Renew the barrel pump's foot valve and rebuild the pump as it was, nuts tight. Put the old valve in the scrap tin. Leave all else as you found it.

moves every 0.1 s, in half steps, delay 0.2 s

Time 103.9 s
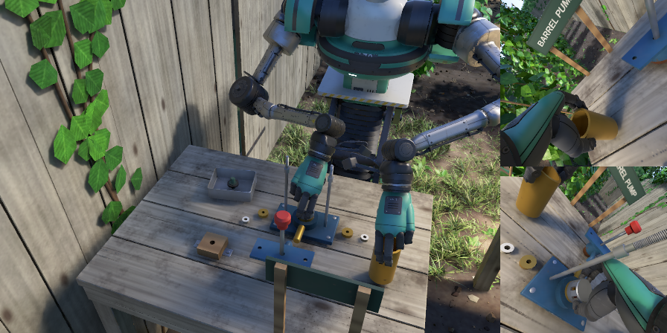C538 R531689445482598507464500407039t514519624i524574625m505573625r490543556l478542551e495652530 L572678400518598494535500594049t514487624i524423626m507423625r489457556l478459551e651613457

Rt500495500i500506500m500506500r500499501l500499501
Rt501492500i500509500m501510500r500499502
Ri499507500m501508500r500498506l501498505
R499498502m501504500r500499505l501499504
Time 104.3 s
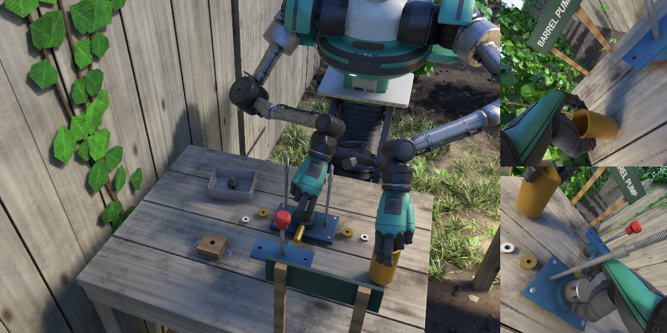C538 R531689445482598507464500407047t514516624i525578625m505578625r490542556l478541551e495652530 L572678400518598494535500594049t514487624i524423626m507423625r489457556l478459551e651613457

Rl501499506
Rr500500502
R501496503r500500502l500499504
R501478503r500500502l500500502
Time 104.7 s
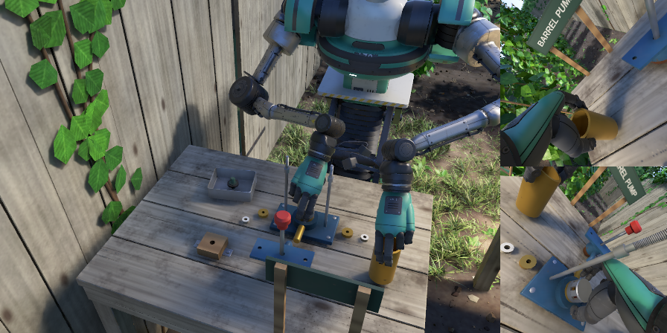C538 R531689445482598507464500407058t515510624i524583625m506583625r490541562l479540557e495652530 L572678400518598494535500594049t514487624i524423626m507423625r489457556l478459551e651613457

R501460506r500500502 L498492503
R510454525r500500502 L484486511
R518458550 L465476520
R524472577500498500500r500500501e482504524 L446468532
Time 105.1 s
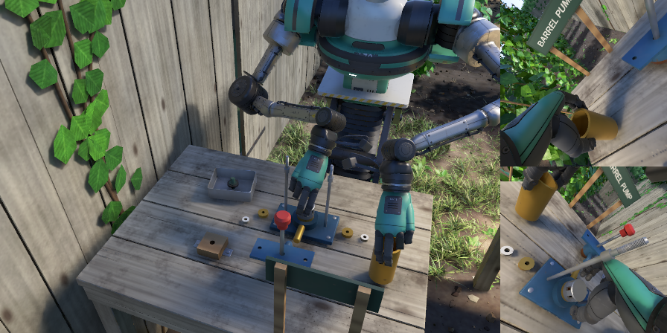C538 R532684446482598507464500407058t515510624i524583625m506583625r490541564l478539560e494652530 L572678400518598494535500594049t514487624i524423626m507423625r489457556l478459551e651613457

R519488596e475506539 L436462537t504464491
R482498591 L429462540
R441498573 L429462540
R410500554 L429466540
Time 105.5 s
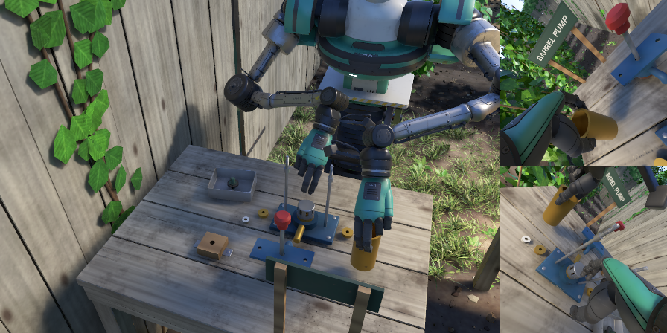C538 R534679465482598506465500406058t515510624i524583625m506583625r490540566l478539560e488652539 L558671408517598494535500594049t515487624i524423626m507423625r489457556l478459551e640611455

R397502541 L427466539
R395500534e436442587 L427468539
R396500535e442430586 L429470540
R396500535e452422586 L431470541
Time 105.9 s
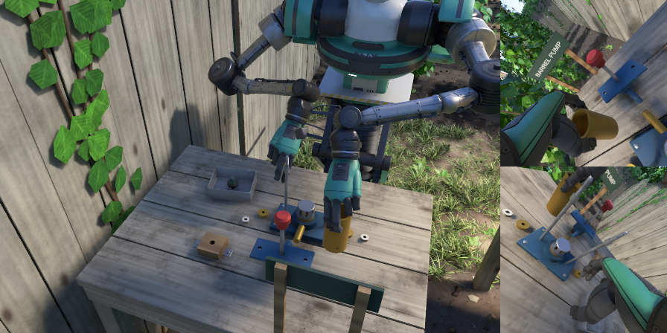C538 R516679474482598506465500406058t515510624i524583625m506583625r490540566l478539560e477647553 L544666415517598494535500594049t515487624i524423626m507423625r489457556l478459551e630609456

R397500534e461418582 L435470546
R411498528e472422565 L451474554
R430500524500502500500 L470484561498500499500
R454498516 L493490562
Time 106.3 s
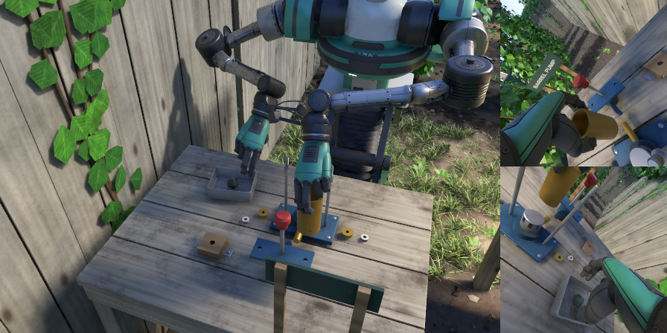C538 R494679481482598507465500406058t515510624i524583625m506583625r490540566l478539560e466631572 L529660424518598494535500594049t516487624i524422626m507423625r489457556l478459551e617607458

R475498510 L510494559
R491498503 L520498554
L520498551
L515498539t501464491
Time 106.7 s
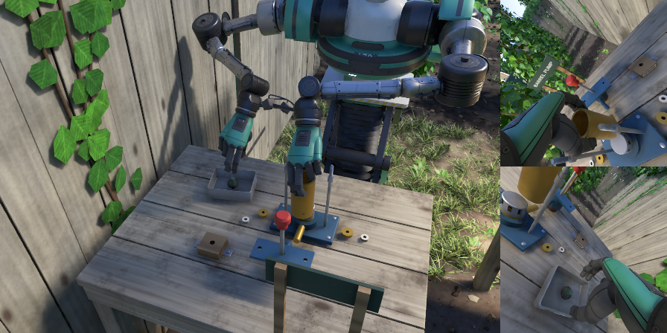C538 R485679484482598507465500406058t515510624i524583625m506583625r490540566l478539560e464620579 L528660437518598493535500594049t516487624i524422626m507423625r489457556l478459551e614607459

L508498524e506510499
L504496512e503508499
hold
hold
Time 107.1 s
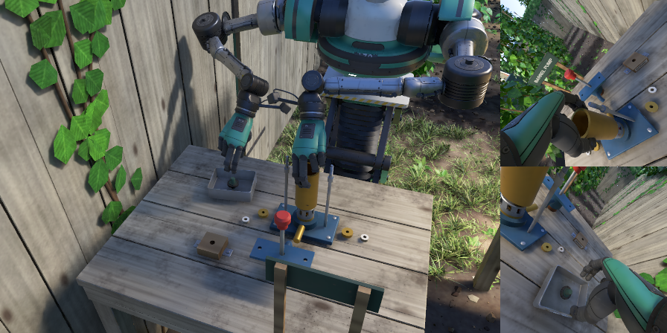C538 R485679484482598507465500406058t515510624i524583625m506583625r490540566l478539560e464620579 L531660444518598493535500594049t515487624i524423626m507423625r489457556l478459551e616608458

hold
hold
L501504503
L501514503
L499524502
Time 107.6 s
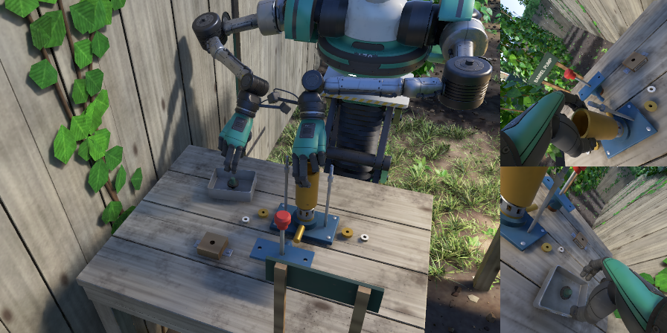C538 R485679484482598507465500406058t515510624i524583625m506583625r490540566l478539560e464620579 L531661445518598493535500594049t515487624i524423626m507423625r489457556l478459551e616608458

L500528500
L502532501
L501532503
L499524502
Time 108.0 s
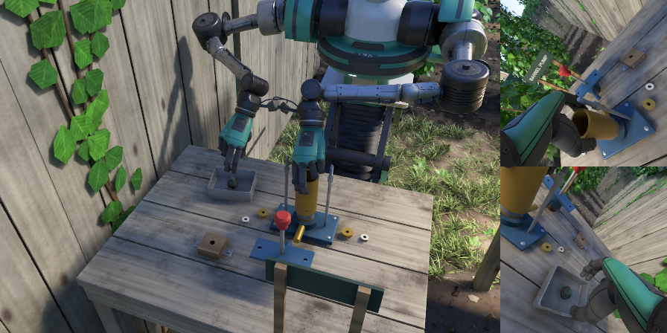C538 R485679484482598507465500406058t515510624i524583625m506583625r490540566l478539560e464620579 L531667445518598493535500594049t515487624i524423626m507423625r489457556l478459551e616610459

L500516500
L502506501
hold
hold
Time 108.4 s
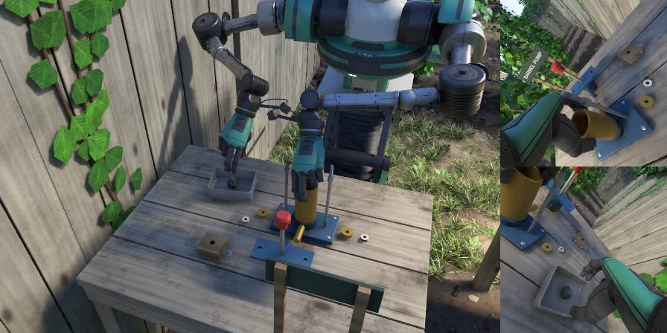C538 R485679484482598507465500406058t515510624i524583625m506583625r490540566l478539560e464620579 L531673445518598493535500594049t515487624i524423626m507423625r489457556l478459551e615613459

hold
L500498500t501481497i499509499m500509498
Lt501500500i500501500m500501500
Lt500501500i500499500m500499500
Lt500501500i500498500m500498500
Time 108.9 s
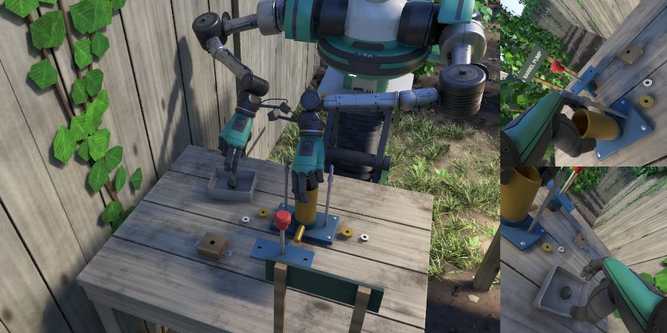C538 R485679484482598507465500406058t515510624i524583625m506583625r490540566l478539560e464620579 L531673444518598493535500594050t515488624i524422626m507423626r489457556l478459551e616613459

Lt500501500i500498500m500498500
Lt500502500i500497500m500497500
Lt500507500i500492500m500493500r500502503l500501503
Lt500509500i500489500m500489500r500501503
Lt500506500i499493500m500492500r500502507l501502506
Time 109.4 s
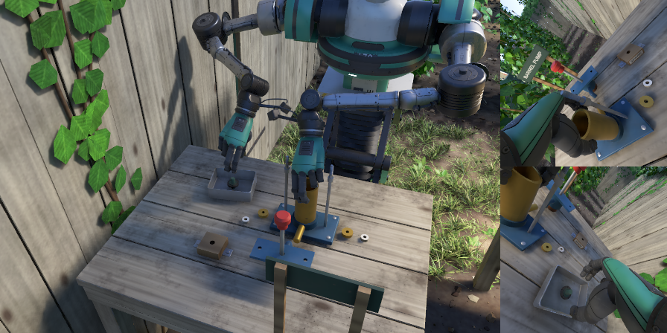C538 R485679484482598507465500406058t515510624i524583625m506583625r490540566l478539560e464620579 L531673445518598493535500594057t515491624i524419626m507419626r489457556l478459551e616613459

Lt500502500l501501504
L499492502t500499500r500500504
L500476500r500500502l500500502
L500452500r500500502
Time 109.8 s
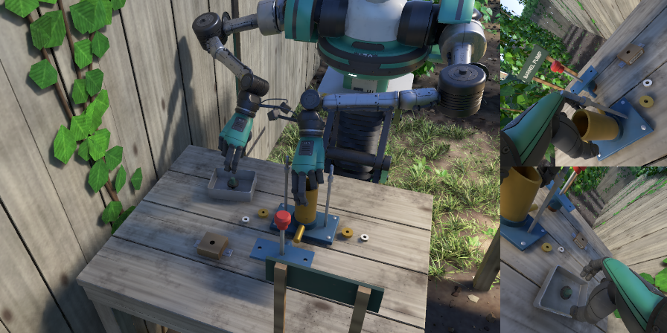C538 R485679484482598507465500406058t515510624i524583625m506583625r490540566l478539560e464620579 L531673445518598493535500594073t515498625i524410626m507410626r490459563l478461557e616613459

L502432501l500500502
L502418501
L500414500l501500501
L498422499r500501501
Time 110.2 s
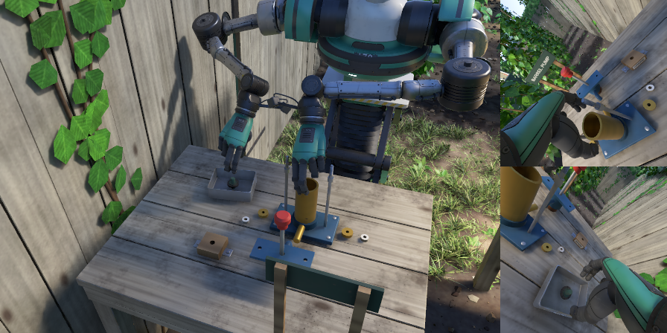C538 R485679484482598507465500406058t515510624i524583625m506583625r490540566l478539560e464620579 L531659445518598493535500594072t515497625i523410626m507410626r490459565l478461559e616607458

L500438500
L500456500e499488502
L500472500
L500486500
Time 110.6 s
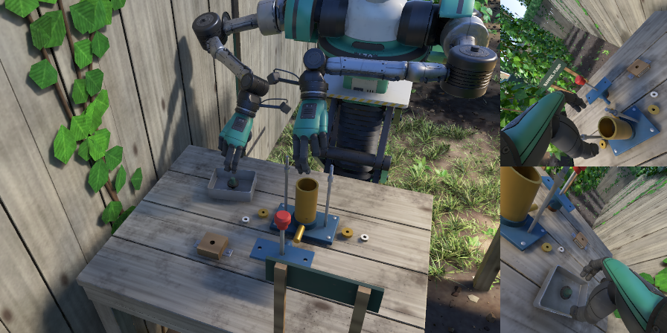C538 R485679484482598507465500406058t515510624i524583625m506583625r490540566l478539560e464620579 L531646445518598493535500594072t515497625i523410626m507410626r490460566l479461559e616601458

hold
hold
hold
hold
hold
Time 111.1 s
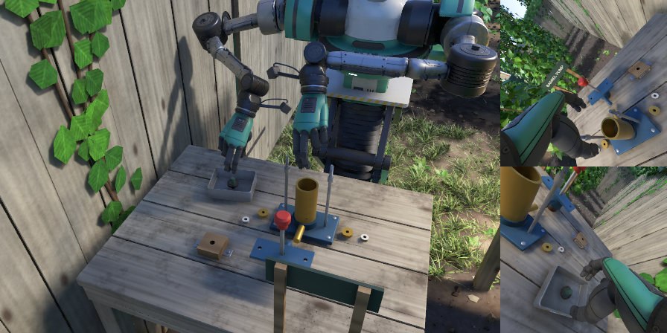C538 R485679484482598507465500406058t515510624i524583625m506583625r490540566l478539560e464620579 L531644445518598493535500594072t515497625i523410626m507410626r490460566l479461559e616600458

L501500498
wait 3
Li500499500m500501499
Lt500503500i498495500m499512497
Lt500509500i495489500m498535481
Lt500513499i493487498m499541462
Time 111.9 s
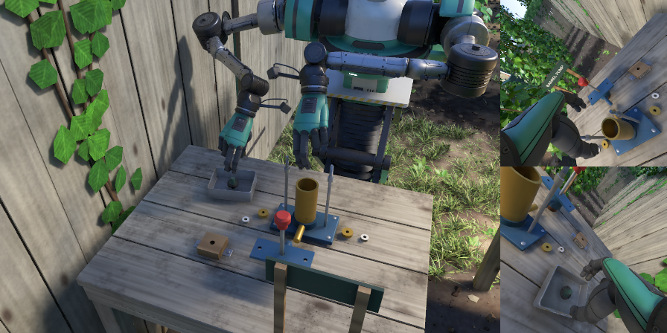C538 R485679484482598507465500406058t515510624i524583625m506583625r490540566l478539560e464620579 L531644444518598493535500594072t515497625i523409626m507411625r490460566l479461559e616600458

Lt501511498i494491497m501531458
Lm501512473
hold
Lm500501494
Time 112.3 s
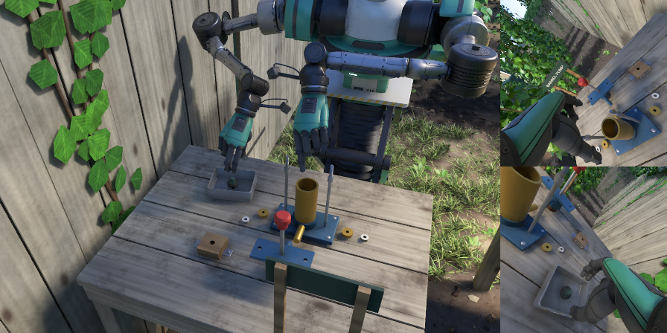C538 R485679484482598507465500406058t515510624i524583625m506583625r490540566l478539560e464620579 L531644444518598493535500594068t515510623i516399625m506455584r490460566l479461559e616600458

Lt500501500m500500495
hold
hold
Rt500497501i499505501m499492498
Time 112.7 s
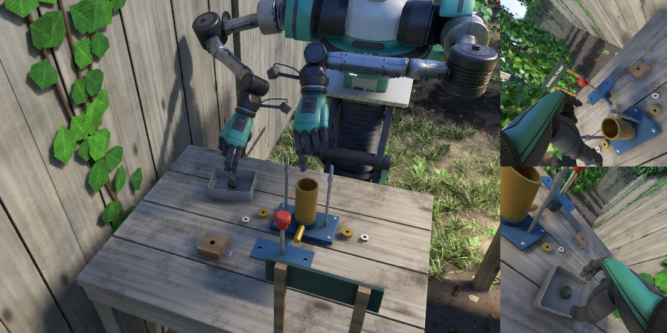C538 R485679484482598507465500406058t515510624i524583625m506583625r490540566l478539560e464620579 L531644444518598493535500594070t515512623i515399625m506457575r490460566l479461559e616600458

Rt500489501i496512501m498478487
Rt500483500i494518500m499463465
Rt500482498i494516498m501471457
Ri495509498m501485466
hold
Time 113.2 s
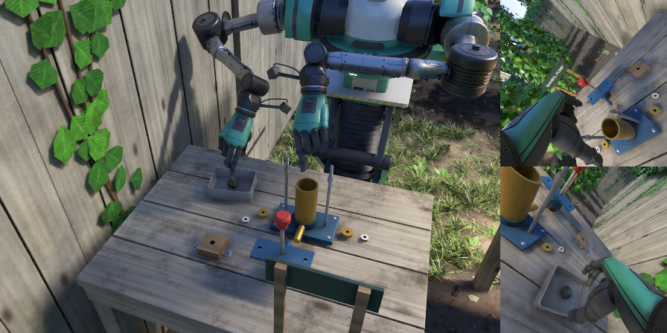C538 R485679484482598507465500406063t515499625i520596626m505558610r490540566l478539560e464620579 L531644444518598493535500594070t515512623i515399625m506456574r490460566l479461559e616600458

Rm500499494
Ri500501500
hold
hold
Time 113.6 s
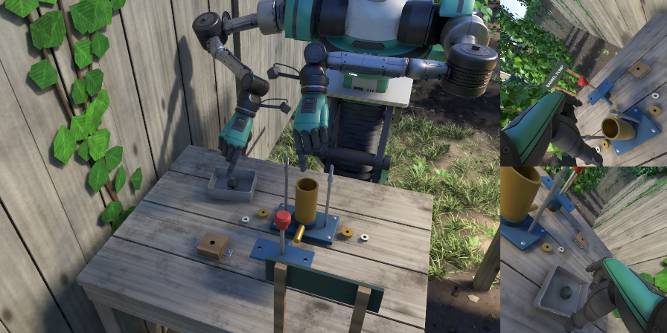C538 R485679484482598507465500406071t515488623i515604624m506544575r490540566l478539560e464620579 L531644444518598493535500594070t515512623i515399625m506456574r490460566l479461559e616600458

hold
R498494484497500493500t500503501i500492502 L501498484503500507500t500491501i500503500
R497490465494500487500t500509502i500486502 L502496463506500513500t500485501i500509500
R496484440492500478500t500511501i500484501 L505496441508498522500t500484501i500510500
R496480421490498472500t500512500i500494500 L504496424509498527500t500493500
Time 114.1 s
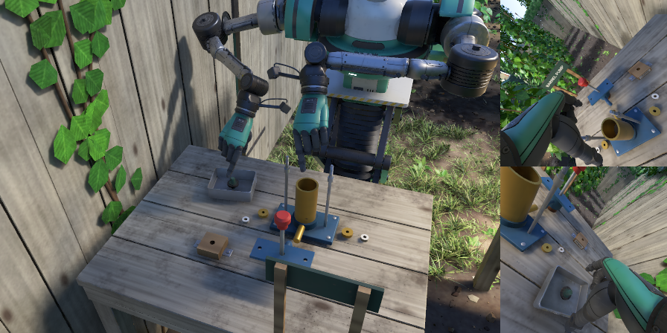C538 R485679483484598506465500406070t515488623i515604624m506543575r490540566l478539560e464620579 L531643443516599494535500594067t515510623i515400626m506456574r490460566l479461559e617601458

R495476411489498469500t500509500i500497500 L504496412511500531500t500495501i500499500
R495476409487500468500t500503500i500495500m500500499 L505494411510500533500t500484500i500511500m500500498r500499498l500500499
R496476407486500467500t500502500i500498500 L507494409512500534500t500496500i500502500m501500500r500500499l500501500
R498478408487498468500t500505500i500497500 L505496408512500534500t500487499i500513499m500500499r500500498l500500499
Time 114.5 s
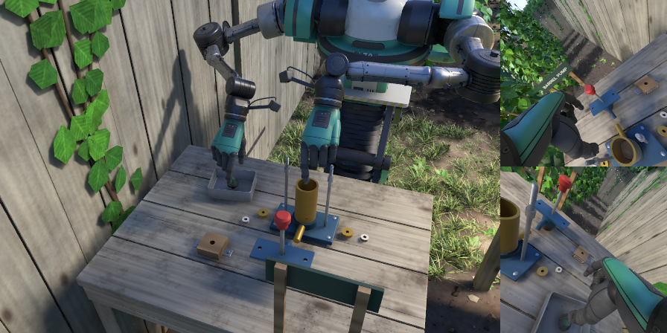C538 R484675467503600500466501406049t515503624i515590626m506543575r490540566l478539560e465627571 L531643428498600501534500594048t515496624i515409626m506456574r490460566l479461559e626604456

R503482404488500471500t500514500i500490500m500500497r500500498l501500498 L504504410510498535500t500508500i500496500m500500501r500500501l500500501
R510488399489500474500t500501500i500499500m501500500r500500501l501500500 L502516413510498533500i500496500
R522494400491500480500t500496500i500504500m500500501r500500501 L497548434507500526500
R533500402494500487500m500500502 L494578461504500517500
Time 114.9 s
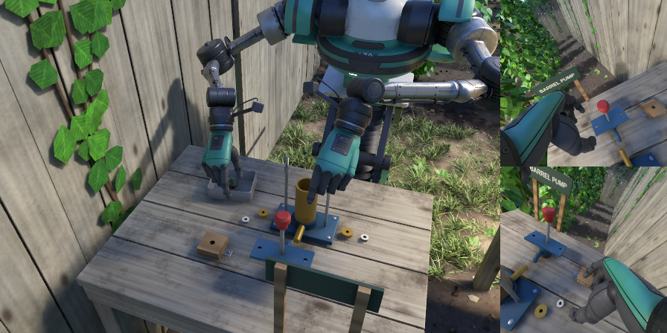C538 R485670443529595490466500406035t515512625i515581626m506544572r490540565l479539559e471637553 L531642407471595510534501594037t515488625i515416626m506456574r490460565l478461559e633610456

R542508406494500494500 L493596486502498508500
R548512412 L491596499
R542512427 L492580505499500502500
R533510445499502502500 L495562504
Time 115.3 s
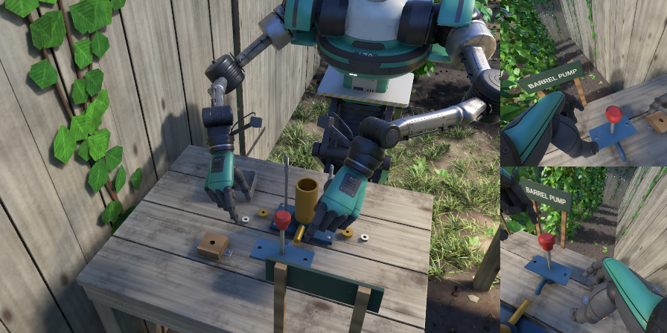C538 R491670424538591487467500406045t515505625i515588626m506544574r490540566l479539560e478639538 L530656399461591513534501594045t515495625i515412626m506456574r490460566l478461560e632617457

R521506464 L495540504
R514502478 L496522502
L499510502
R501500498
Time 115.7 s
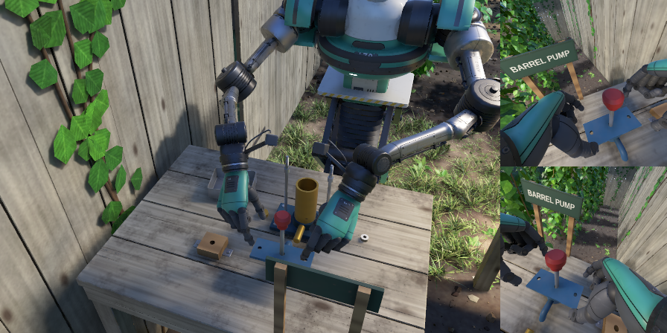C538 R499672411538591486466500406045t515505625i515588626m506544574r490540566l479539560e486639526 L529670399461591513534501594046t515495625i515412626m506456574r490460566l478461560e630623458

hold
hold
hold
R499520502e496502502 L500518500
R497540501 L500538500
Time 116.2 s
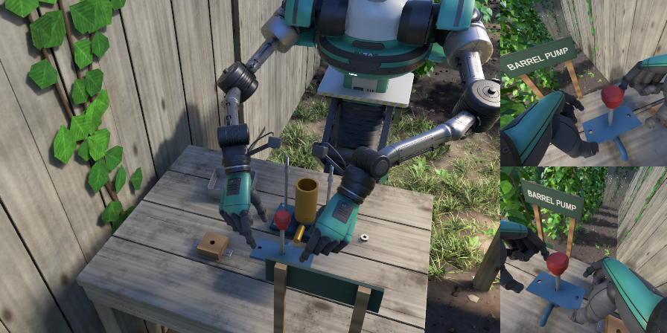C538 R500672410538591486466499406046t515505625i515588626m506544574r490540566l479539560e487639524 L528672399461591513534501594046t515495625i515412626m506456574r490460566l478461560e630623459

R496554500 L500554500
R498554499 L501554498
R500544500500502500500 L502544501
R500524500 L502524501
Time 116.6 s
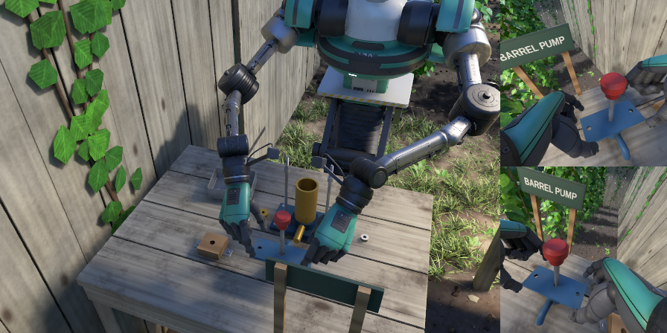C538 R499681410538592486466500406046t515505625i515588626m506544574r490540566l479539560e487640525 L528681399461591513534501594046t515495625i515412626m506456574r490460566l478461560e629626459

R499510502 L500510500
L500502500
R500500500
Rt500501500i500499500 Lt500498500i500501500
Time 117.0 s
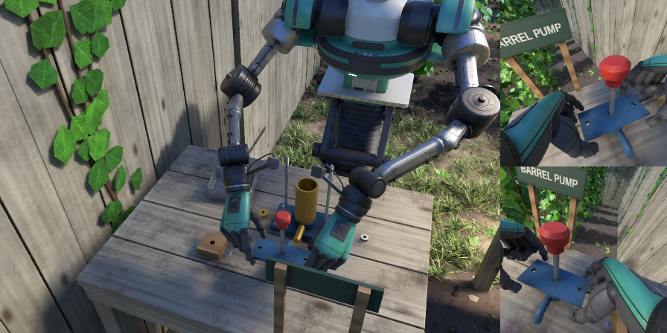C538 R499686410538592485465499406046t515505625i515588626m506544574r490540566l479539560e489642525 L528686399461591513534501594046t515495625i515412626m506456574r490460566l478461560e627629460

Rt500503500i500496500 Lt500496500i500503500
hold
Rt500503500i500496500 Lt500496500i500503500
Rt500503500i500496500 Lt500497500i500503500
Rt500503500i500496500 Lt500497500
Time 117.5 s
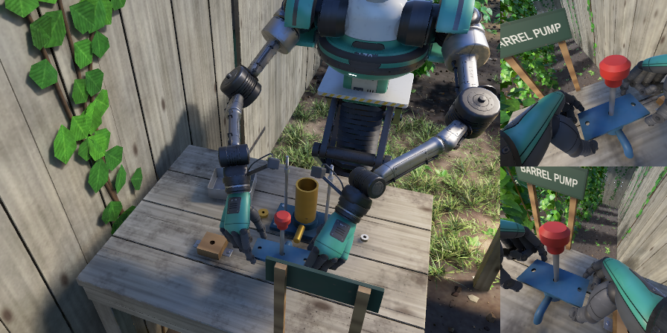C538 R499686410538592485465499406041t515507625i515584626m506544574r490540566l479539560e489642525 L529686399461591513534501594041t515492625i515415626m506456574r490460566l478461560e627629461

Rt500503500i500496500 Lt500497500i500503500
Rt500503500i500495500 Lt500497500i500503500
Ri500496500 Lt500501500i500499500
Rt500511499i501489498m500500498r500500498l500500498 Lt500494499i500507499m500500499r500500499l501500499
Rt501520498i502481497m500500497r500500497 Lt501485498i501515498m500500497r500500497l501500497
Rt501521497i502479496m500500497l500500497 Lt501478497i502521497
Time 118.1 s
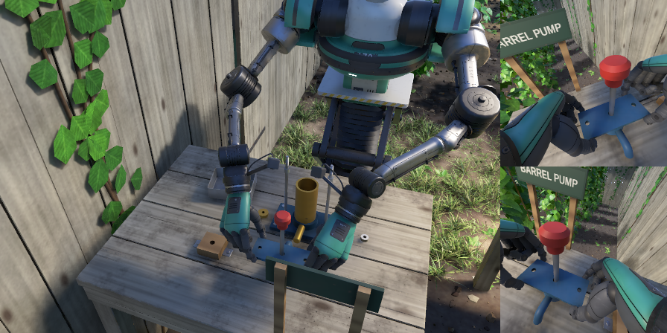C538 R499686410538592485465499406037t515510625i515580626m506544574r490540566l479539560e489642525 L529686399461591513534501594037t515489625i515417626m506456574r490460566l478461560e627629461

Rt501523497i502478496m500500497r500500497 Lm500500497r500500497l501500497
Rt501523496m500500497r500500497l501501498 Lt501477496i502523496m500500497r500500497l501499497
Ri502477496m500500497l501501498 Lm500500497
Rm500500497r500500497l501501498 Lm500500497r500500497l500500498
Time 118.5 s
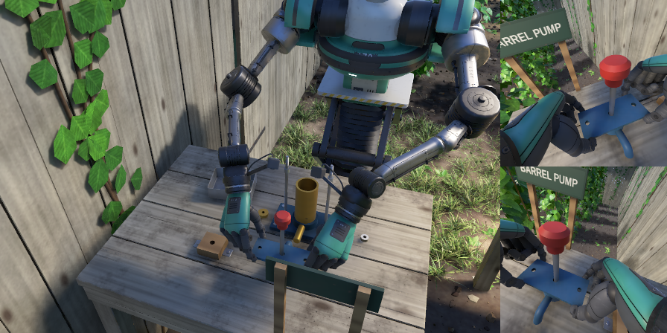C538 R499686410538592485465499406034t515512625i515579625m506544570r490540562l479540556e489642525 L529686399461591513534501594034t515487624i516420625m506456570r490460563l479461556e627629461

Rm500500497l500500498 Lm500500497r500499497l500500498
R501496503 L500496500
R499480502t501522497m500500497r500501497l500500498 L500480500m500500497r500499497l500499498
R500458500 L500456500
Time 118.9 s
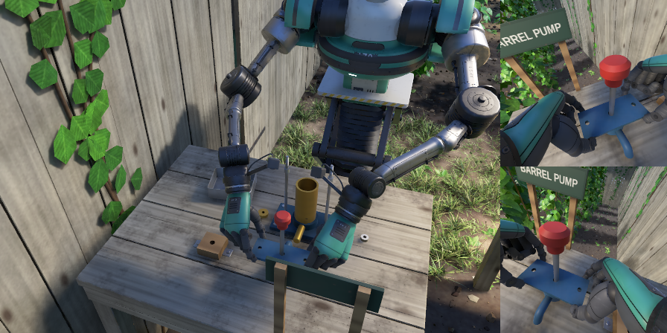C538 R499686410538592485465499406034t515512624i515579626m506544566r490540559l479540554e489642525 L529686399461591513534501594034t515486624i515419625m506456567r490459559l479460553e627629461

R500428500 L502430501
R502412501i502477495m500501498r500501499l500501499 L502412501m500499498r500499499l500499499
R500412500 L500412500
R499424502 L500426500
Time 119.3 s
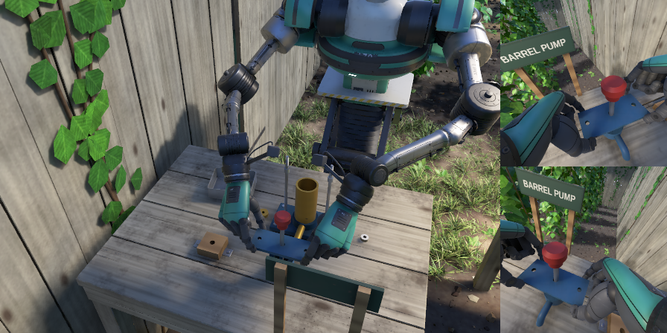C538 R499675410538591485465499406034t515512624i515579626m506544564r490541557l479541552e487640525 L528675399461591512533502594034t515486624i515419625m506456564r490459557l478459552e629626459

R499436502r499501499 L500438500r499499499
R500440500 L500440500
R500424500e490466489 L501424498
R502404501e489456484 L503406499e499468494
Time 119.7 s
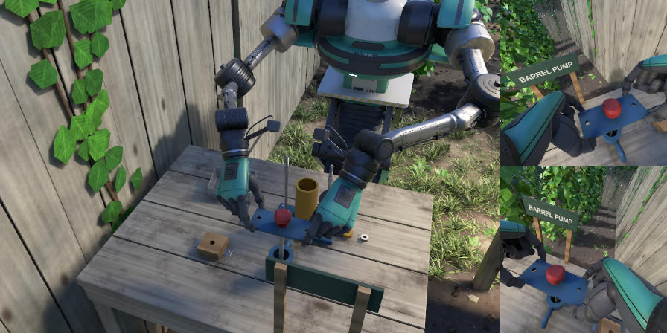C538 R499660410537592485465499406035t515511624i515578625m506545562r490542556l478542551e485635523 L528660399461591513534501594034t515487624i516420625m506455563r490458556l478458551e631619457

R501394503 L502394501
R501394506 L502392504
R504394512 L506394513
R510402528 L513402528
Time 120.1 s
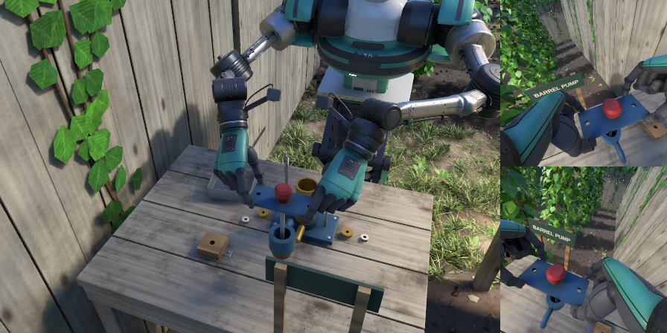C538 R499638410538591485465499406035t516511625i515578625m506545562r490542556l478542551e483625519 L528637399461591513534502594034t515487624i516420625m506455563r489457556l478458551e630609456

R525426557 L526428555
R535454582 L536454581
R541478595 L542478594
R540492600e464516560 L544490598501502498500
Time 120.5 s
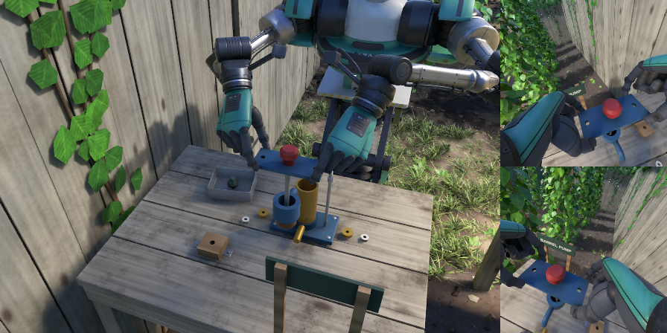C538 R503623418538591485465499406035t515511625i515578625m506545562r490542556l478542551e481621520 L532622407461591512533502594034t515487624i516420625m506455563r489457556l478458551e634604455

R540500600503500499500e465512561 L544498598
R539500594 L543500592
R533502581501500498500 L537502579
R526502562501500498500t500523497r500501500 L529504559
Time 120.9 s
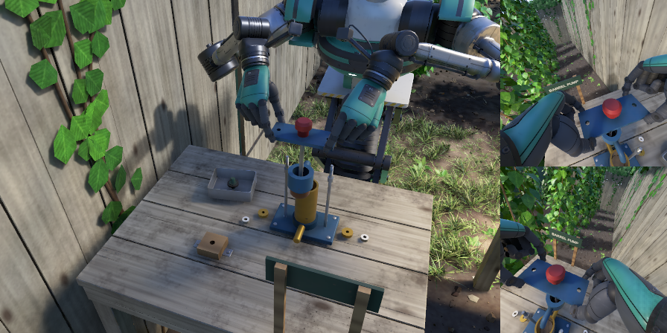C538 R512621439537592485465499406035t516511625i515578625m506545562r490542556l478542551e473625533 L541620428461591512534502594034t515487624i516420625m506455563r489457556l478458551e648604456

R514508538 L518508535
R505512515 L509512515
R500508504 L502510504
R499502502
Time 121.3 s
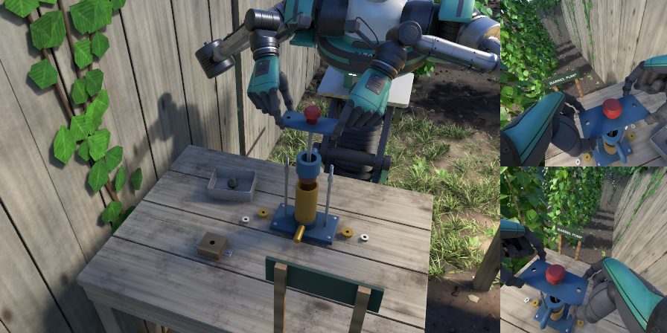C538 R517623451538591485464499407035t516511625i515578625m506545562r490543556l478542551e470627541 L546622439461591512534502594034t515487624i516420625m506455563r489457556l478458551e655605457

Lt502477496
hold
hold
Rt499523496
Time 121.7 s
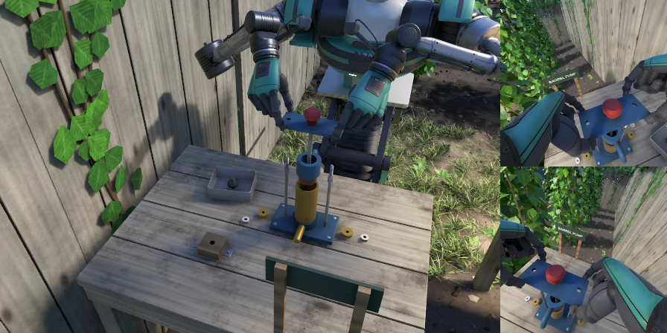C538 R517623451538591485464499407035t516511625i515578625m506545562r490543556l478542551e470627541 L546623439461591513534501594034t515487624i516420625m506455563r489457556l478458551e655605457

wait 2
R497512498500498500500 L503512499500498500500
R497524498500496500500 L502524501500496500500
R497530498 L500528500
R497528501 L501528498
